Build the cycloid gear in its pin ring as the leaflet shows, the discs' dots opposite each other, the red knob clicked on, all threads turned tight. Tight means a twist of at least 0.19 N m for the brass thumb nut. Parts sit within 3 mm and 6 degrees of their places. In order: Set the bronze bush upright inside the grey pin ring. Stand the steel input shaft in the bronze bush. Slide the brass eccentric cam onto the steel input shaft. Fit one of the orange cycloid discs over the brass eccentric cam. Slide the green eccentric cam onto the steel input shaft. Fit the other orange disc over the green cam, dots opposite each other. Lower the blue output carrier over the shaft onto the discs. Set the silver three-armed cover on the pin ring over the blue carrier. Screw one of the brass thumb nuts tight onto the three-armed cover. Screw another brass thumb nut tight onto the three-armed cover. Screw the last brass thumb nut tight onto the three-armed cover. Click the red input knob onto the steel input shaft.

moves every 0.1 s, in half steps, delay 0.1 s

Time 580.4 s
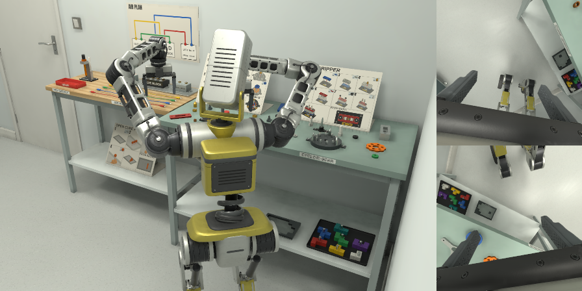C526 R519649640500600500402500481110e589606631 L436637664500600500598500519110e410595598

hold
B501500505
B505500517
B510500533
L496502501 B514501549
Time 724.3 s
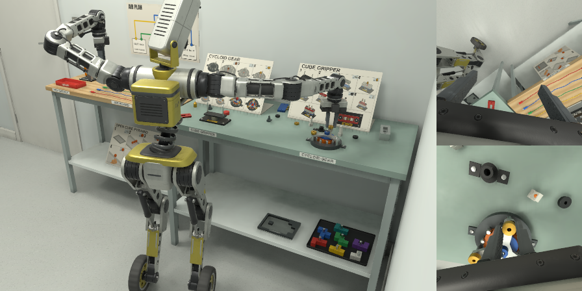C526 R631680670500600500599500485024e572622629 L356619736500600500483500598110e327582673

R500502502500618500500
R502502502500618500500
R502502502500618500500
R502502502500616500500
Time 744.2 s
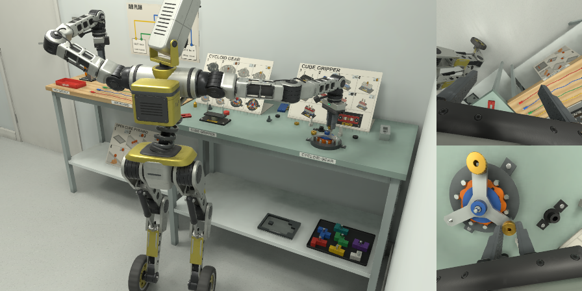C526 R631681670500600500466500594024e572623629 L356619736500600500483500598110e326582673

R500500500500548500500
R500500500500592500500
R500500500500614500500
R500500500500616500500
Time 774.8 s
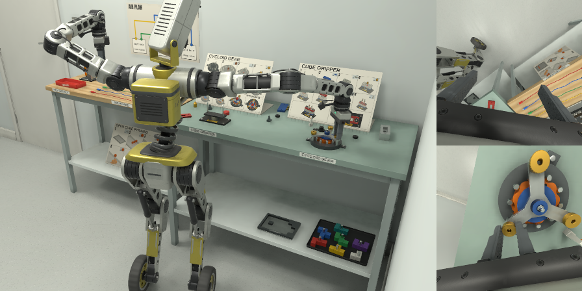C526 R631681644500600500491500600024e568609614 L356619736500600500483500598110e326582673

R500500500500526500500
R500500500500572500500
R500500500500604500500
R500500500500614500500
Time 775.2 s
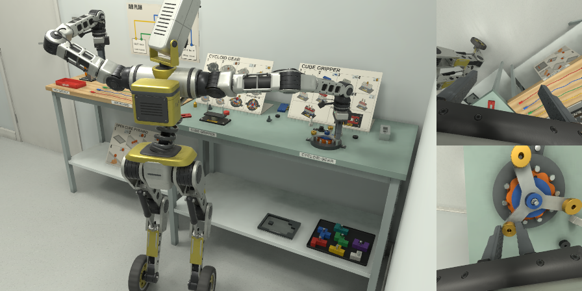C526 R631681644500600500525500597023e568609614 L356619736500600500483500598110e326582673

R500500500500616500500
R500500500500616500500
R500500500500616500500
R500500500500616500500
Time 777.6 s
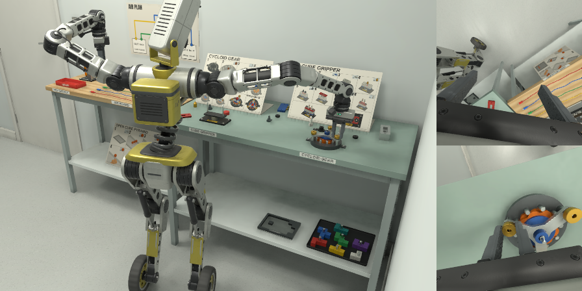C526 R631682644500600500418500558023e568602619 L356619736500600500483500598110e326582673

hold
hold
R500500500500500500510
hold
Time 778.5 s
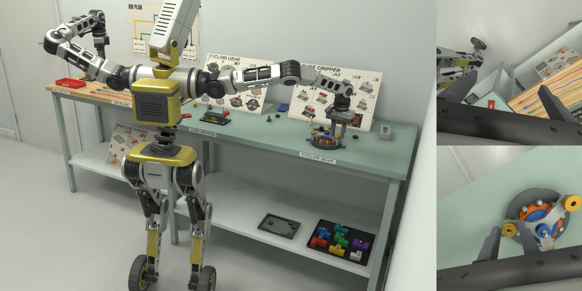C526 R631681644500600500424500565033e568602619 L356619736500600500483500598110e326582673

R500502500500388500500
R500500500500384500500
R500500500500384498500
R500500500500384500500
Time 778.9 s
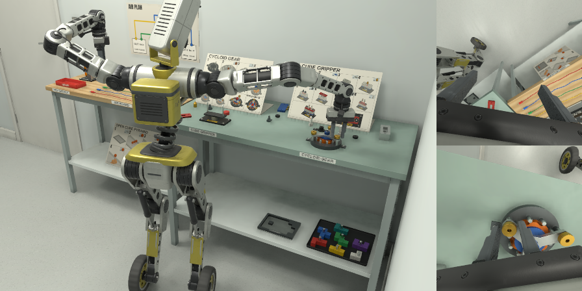C526 R631682644500600500400500497033e568603618 L356619736500600500483500598110e326582673

R500500500500384500500
R500500500500384500500
R500500500500384498500e500510490
R500500500500384500500
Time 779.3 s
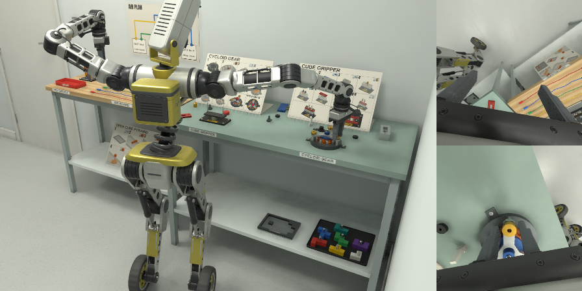C526 R631682644500600500436500423033e568604617 L356619736500600500483500598110e326582673

R500500500500384500500
R502500500500384500500
R500500500500384498500
R500500500500384500500
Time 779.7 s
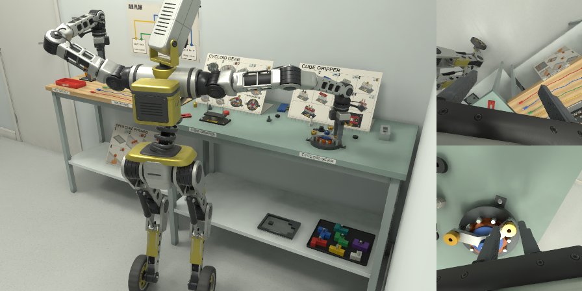C526 R631682644500600500516500401033e568606616 L356619736500600500483500598110e326582673

R500500500500384500500
R500500502500384500500
R500500500500384498500
R500500500500384500500
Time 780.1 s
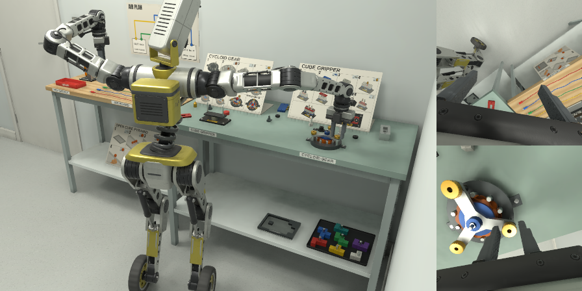C526 R631682644500600500585500447033e568607615 L356619736500600500483500598110e326582673

R500500500500384500500
R500502500500384500500
R500500498500386500500
R500500500498386500500
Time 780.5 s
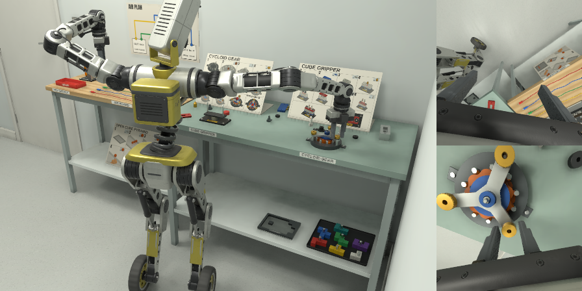C526 R631682644500600500598500518033e568607615 L356619736500600500483500598110e326582673

R500500500500384500500
R500500502500384500500e497506494
R500498500500384500500
R500500500500392500500
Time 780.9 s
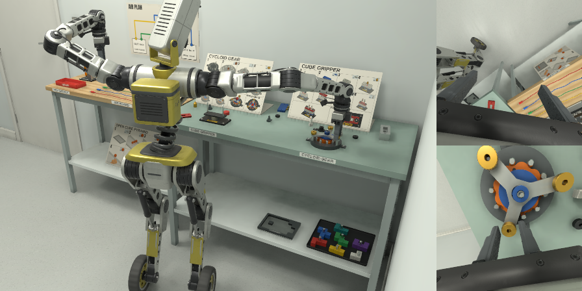C526 R631682644500600500542500591033e568608614 L356619736500600500483500598110e326582673

R500500500500432500500
R500500500500474500500
hold
hold
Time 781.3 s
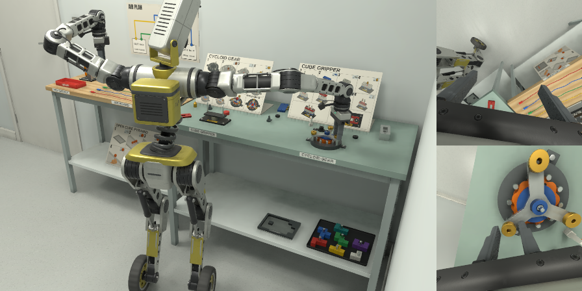C526 R631682644500600500491500600033e568609614 L356619736500600500483500598110e326582673

R500500500500500500467
hold
hold
hold
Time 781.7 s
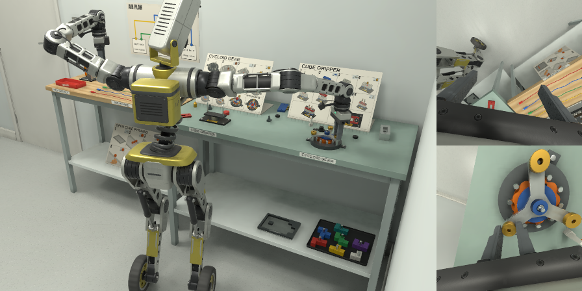C526 R631682644500600500491500600024e568609614 L356619736500600500483500598110e326582673

R500500500500508500500
R500500500500548500500
R500502500500590500500
R500502500500612500500
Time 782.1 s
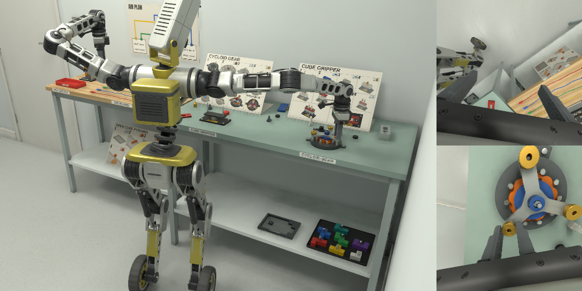C526 R631682644500600500514500599024e568609614 L356619736500600500483500598110e326582673

R500502500500616500500
R500502500500616500500e497502496
R500502500500616500500
R500502502500616500500
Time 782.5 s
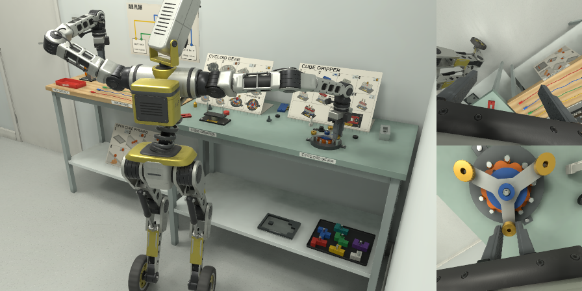C526 R631682644500600500584500555024e568608614 L356619736500600500483500598110e326582673

R500502502500616500500
R500502502500616500500
R500502500500616500500
R500502500500616500500
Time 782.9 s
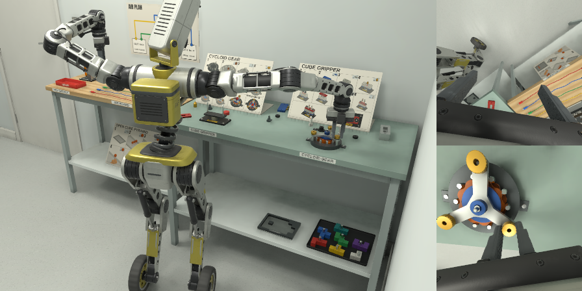C526 R631682644500600500599500484024e568607615 L356619736500600500483500598110e326582673

R500502502500616500500
R502502502500616500500
R502502502500616500500
R502502500500616500500
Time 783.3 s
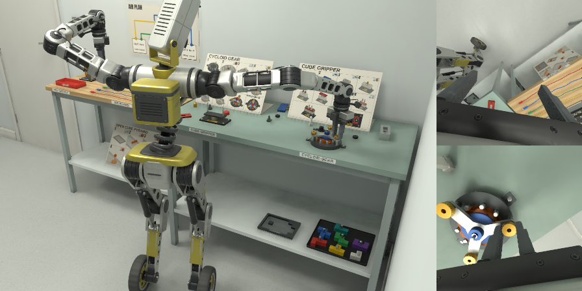C526 R631682644500600500544500410024e568606616 L356619736500600500483500598110e326582673

R502502500500616500500
R502502500500616500500e498498500
R502502500500616498500
R502502500500616498500
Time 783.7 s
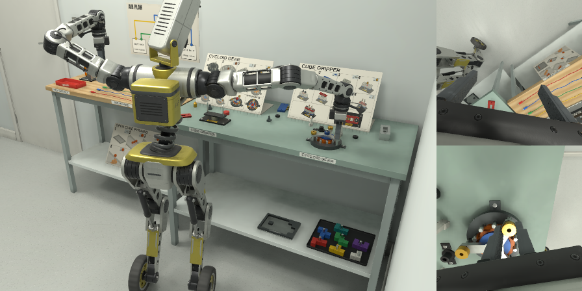C526 R631682644500600500461500408024e568605617 L356619736500600500483500598110e326582673

R502502500500616500500
R502502500502616500500
R502502500500616500500
R502502500500616500500
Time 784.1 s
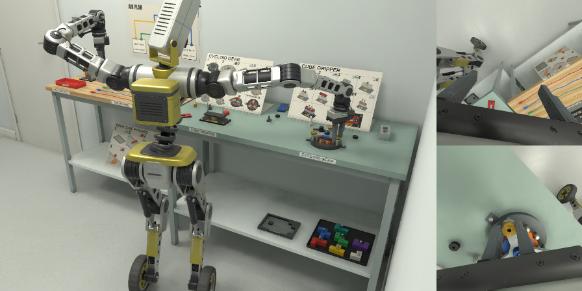C526 R631682644500600500405500468024e568604618 L356619736500600500483500598110e326582673

R502502500500616500500e501498504
R500502500500616500500
R500502500500608500500
R500502500500570500500
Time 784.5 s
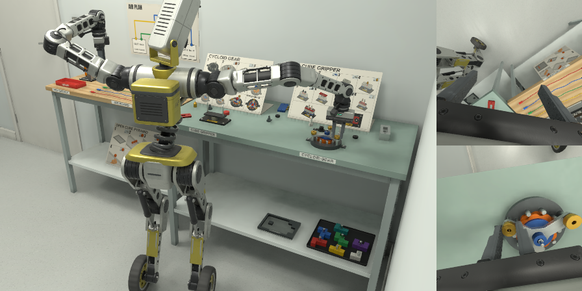C526 R631682644500600500413500550024e568603619 L356619736500600500483500598110e326582673

hold
hold
hold
R500502500500500500510
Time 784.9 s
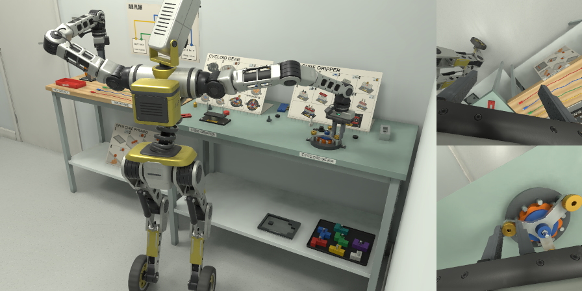C526 R631682644500600500425500567024e568602619 L356619736500600500483500598110e326582673

R500502500500500500509
hold
hold
R500500500500476500500
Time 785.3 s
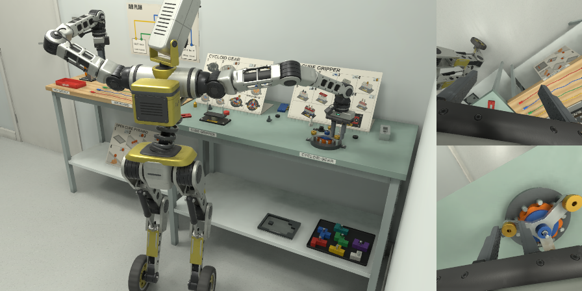C526 R631682644500600500426500567033e568602619 L356619736500600500483500598110e326582673

R500500500500432500500
R500500500500400500500
R500498500500388500500
R500500500500386498500
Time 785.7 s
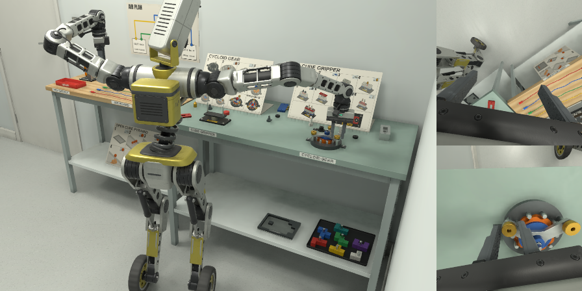C526 R631682644500600500402500520033e568603619 L356619736500600500483500598110e326582673

R500500500500388500500
R502500500500388500500
R500500500500388500500e501512492
R500500500500388498500
